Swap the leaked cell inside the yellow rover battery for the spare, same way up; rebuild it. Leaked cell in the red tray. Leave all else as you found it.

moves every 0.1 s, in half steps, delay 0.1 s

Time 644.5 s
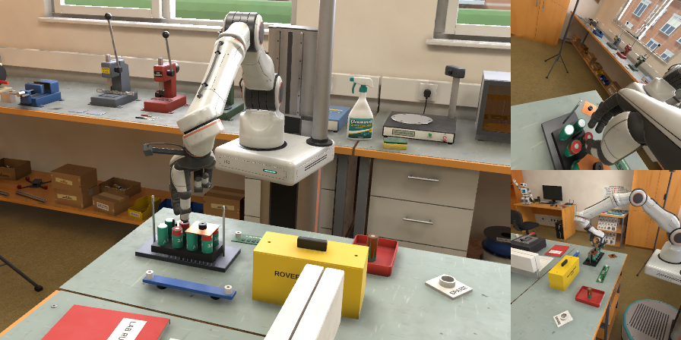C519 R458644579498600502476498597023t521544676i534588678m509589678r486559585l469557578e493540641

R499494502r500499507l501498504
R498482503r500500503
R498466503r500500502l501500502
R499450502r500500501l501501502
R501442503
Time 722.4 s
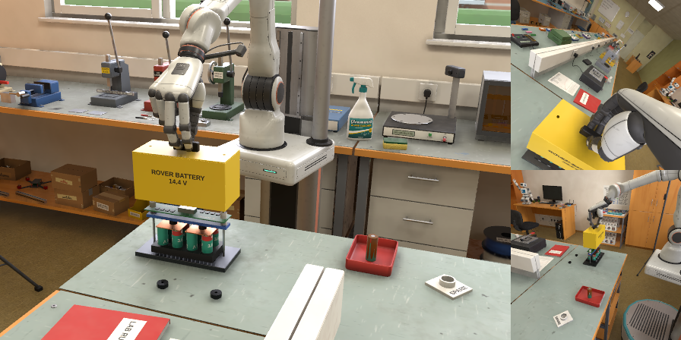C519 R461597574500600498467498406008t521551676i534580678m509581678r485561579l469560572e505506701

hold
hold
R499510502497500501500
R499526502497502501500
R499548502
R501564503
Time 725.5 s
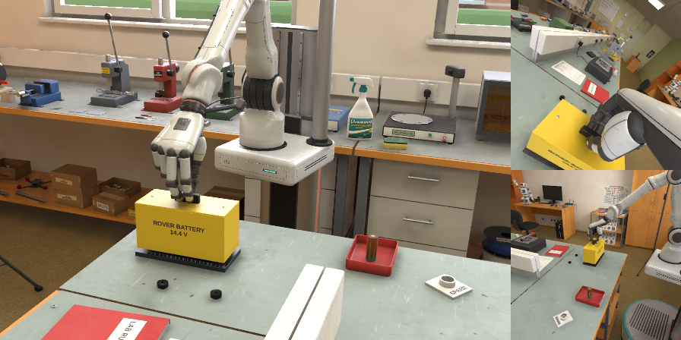C519 R461630574500600496466496406009t522551676i534580678m509581678r485561579l469560572e500508688

hold
hold
hold
hold
hold
hold
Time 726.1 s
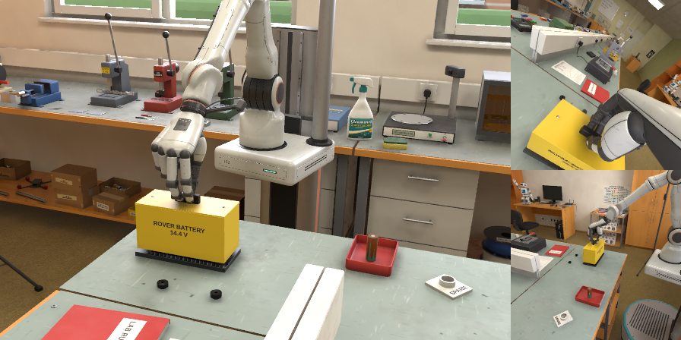C519 R461630574500600496466496406009t522551676i534580678m509581678r485561579l469560572e500508688

hold
R499498502
R499502502
R500506504
R500506504
R499506502
R499506502
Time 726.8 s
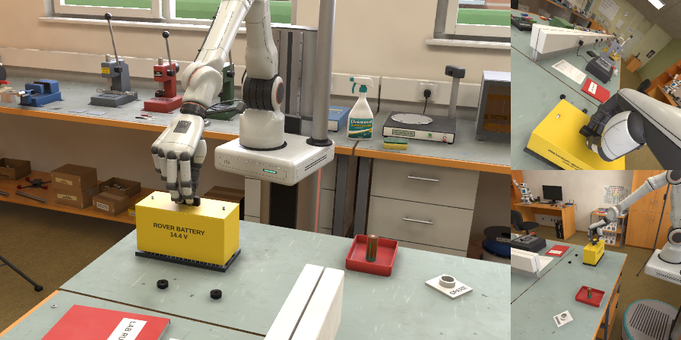C519 R461632574500600496466496406009t522551676i534580678m509581678r485561579l469560572e499508687

R501504503
R501496503
hold
hold
hold
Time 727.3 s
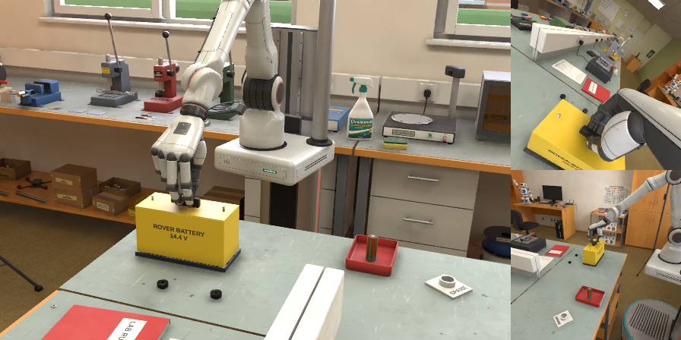C519 R461632574500600496466496406009t522551676i534580678m509581678r485561579l469560572e499509687

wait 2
R499498502t502517495i498491497m499492497
Rt501507498i499496499m500497499
R501498503t500499500i500501500m500501500
Rt500499500i500501500
Rt500498500i500502500m500502500
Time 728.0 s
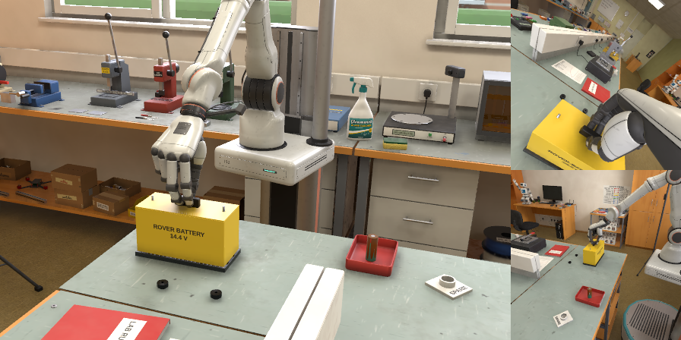C519 R461632574500600496466496406013t521549677i534582679m509583678r485561579l469560572e499508687

Rt500498500i500502500m500502500
Rt500496500i500505500m500505500r500500501l500500501
Rt500495500i500507500m500506500r500499502l500499502
Rr500497509l501497507
Rt500498500r500498506l502495507
Rr501496506l501498507
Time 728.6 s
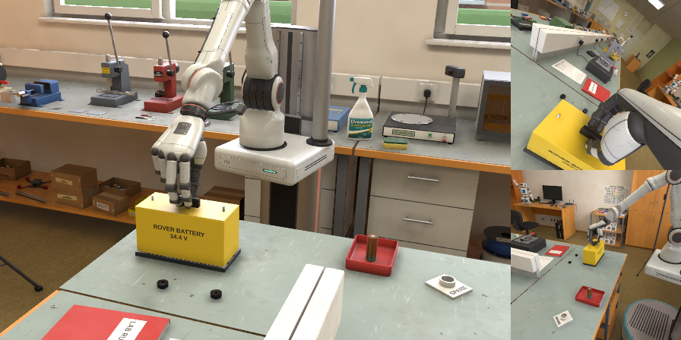C519 R461632574500600496466496406025t521543677i534590679m509589678r486558586l469556578e499508687

R499496502r500499507l500501504
R499492502l500501504
R499484502
R501480503
R501474503r500500501l501499501
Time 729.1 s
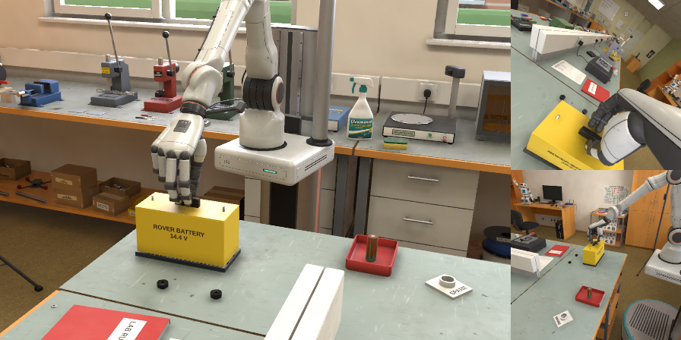C519 R461630574500600496466496406025t521543677i534590679m509590678r486557593l469556584e500508688

R501472503
R499478502
hold
hold
R503488495500504500500t500499500i499501499m500501500
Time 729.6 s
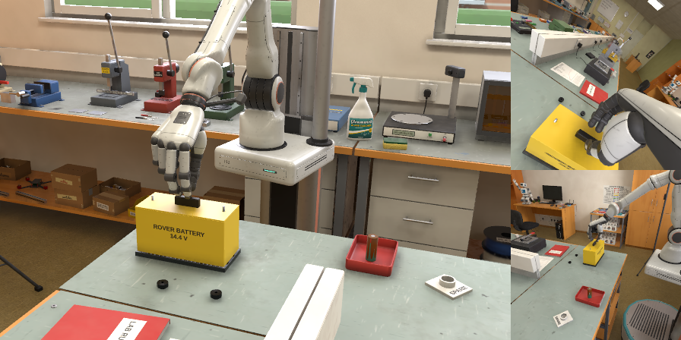C519 R461626574500600496466496406025t521543677i534590679m509590678r486557594l470555585e500508690

R507480484500506500500t500496500i499504499m500504500
R514482469501510498500
R520494458503516499500
R522500451504520500500
R528500437503524499500
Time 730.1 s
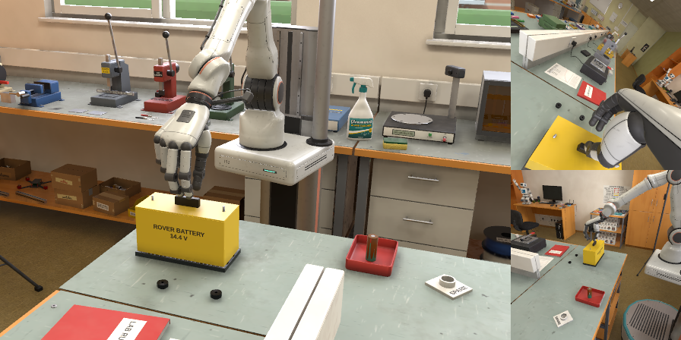C519 R465623564500600499455499411033t521539677i533594678m509593678r486557594l470555585e501509684

R532498423503530499500
R537504415502534501500
R540512410499534502500
R536536419499532502500
R531566432499528502500
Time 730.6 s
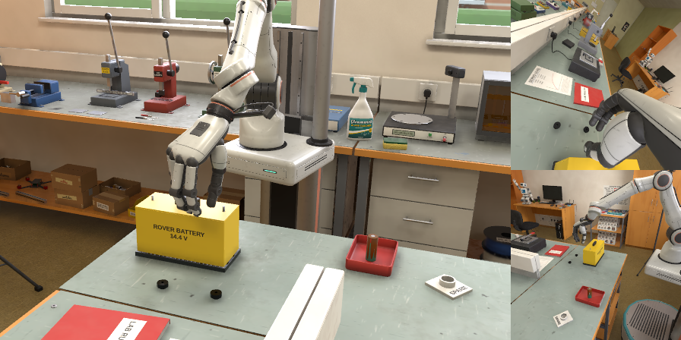C519 R474627542500600500430500429033t521539677i533594678m509594678r486557594l470555585e504519662

R524584444499522502500
R521582452497518501500
R520574458497516501500
R516564465497514501500
R513554470498512499500
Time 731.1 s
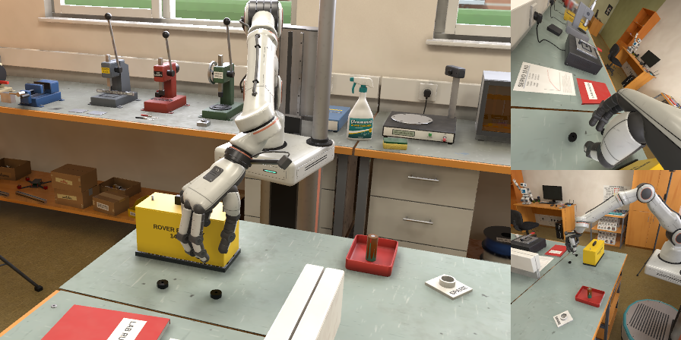C519 R480648528499600501418500443033t521539677i533594678m509594678r486557594l470555585e507535643

R511544478498510499500
R508532486
R504522493497502501500
R501514498
R499510502
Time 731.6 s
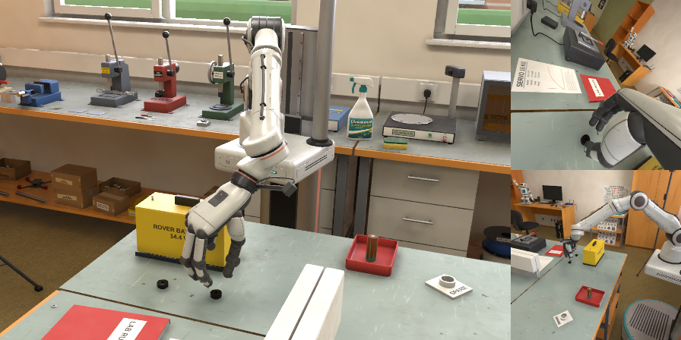C519 R482657524500600500415500447033t521539677i533594678m509594678r486557594l470555585e508543637

R499504502500500500500
hold
hold
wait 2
R499512506
R498526511
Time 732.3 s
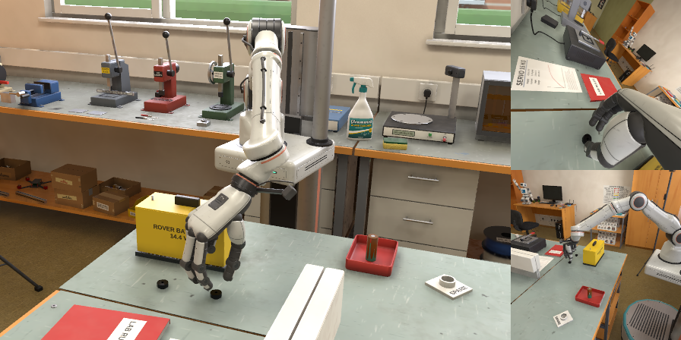C519 R482658524500600500415500447033t521539677i533594678m509594678r486557594l470555585e508544637

R498530508
R500526504
R499520502
R499512502
R499506502
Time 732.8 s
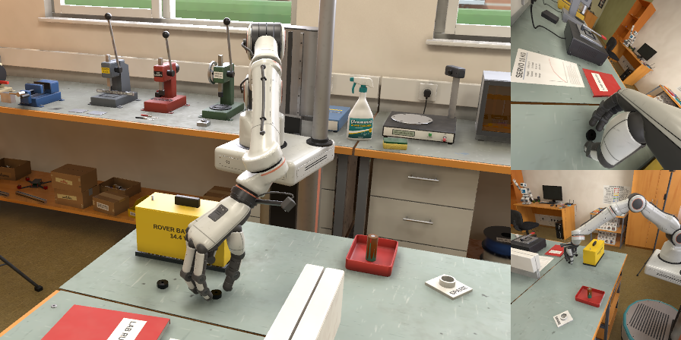C519 R482666525500600500415500447033t521539677i533594678m509594678r486557594l470555585e508546635

R500504504
hold
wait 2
Rt500504500i500499500m500497500
Rt500506500i500493500m500495500
Ri500490500m500495500
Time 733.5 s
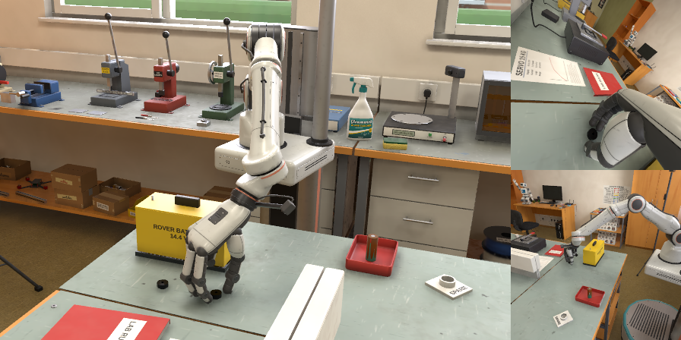C519 R482667525500600500415500447031t521541677i533593678m509592678r486557594l470555585e508547635

Rt500505500i500496500m500495500
Rt500504500i500496500m500495500
Rt500502499i500499500m500499499
Rt501508497i500496499m499497498r500501497l500501498
Rt501514496i499493498m499495497r500500496l501500496
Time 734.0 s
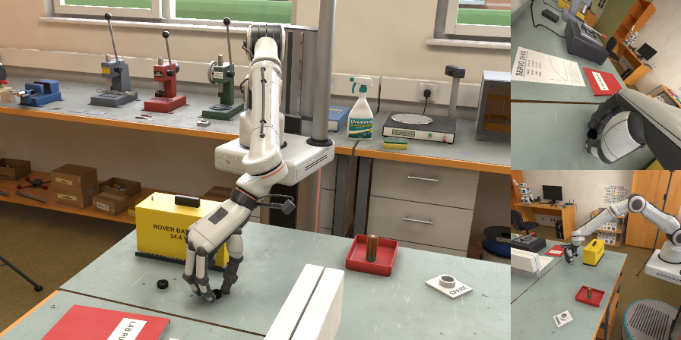C519 R482667525500600500415500447019t521545677i534586678m509586678r486557594l470555585e508547635

Rt501516495i499492497m499494497r500500496l501501496
Ri498491497m500494498r500500496l501501496
Rt501513496m500494498r500500496l501501496
R499494502r500501496
R499490502m500493498r500501496l500501497
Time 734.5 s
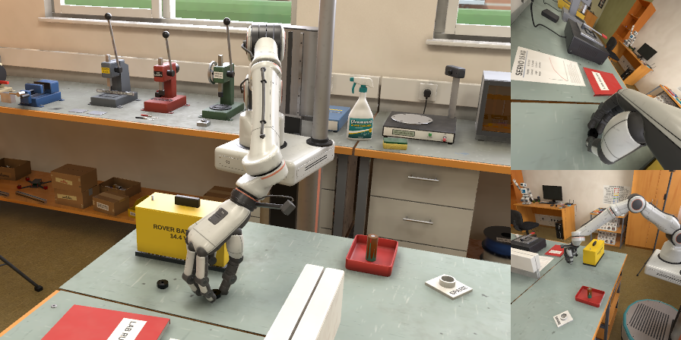C519 R482667525500600500415500447015t522549675i534585678m508585677r486557587l470557578e508547635

R499484502r500501496l500501497
R501482503
R501476503t500513496r499501496l500501497
R499472502
R499478502
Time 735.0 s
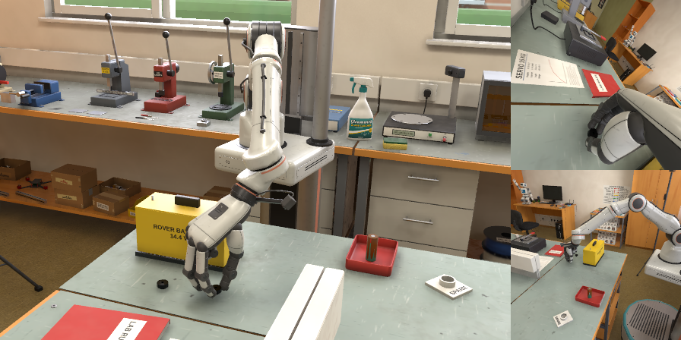C519 R482662525500600500415500447015t522549676i534585677m508584677r486558581l469559574e508544636

Rm500494497r500502499l500501499
hold
hold
R500480512500498500500t499513496r500502499
R499460521500496500500
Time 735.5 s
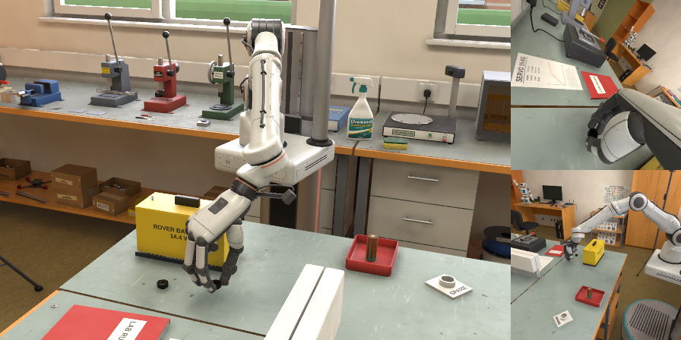C519 R482661525500600500415500447015t522549676i534585677m508584677r486560580l469560572e508543637

R498436531500494500500
R500426539500492500500
R500410547500490500500
R499400553501488498500
R500392556501488498500
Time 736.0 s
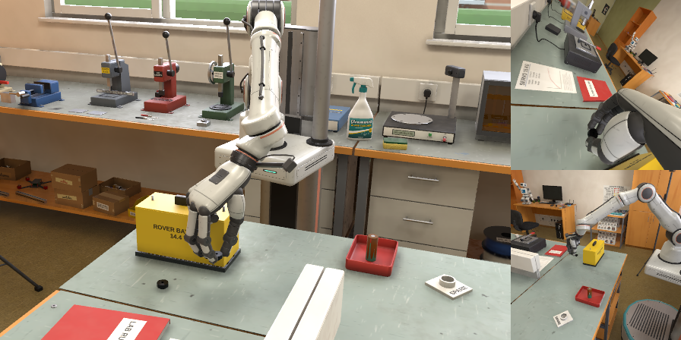C519 R482641534499600499419499441015t522549676i534585677m508584677r486561579l469560572e508526653

R500400558503486499500
R500430574503482499500
R500462591503480499500
R499482592503480499500
R499490583503482499500t498512496i499491497
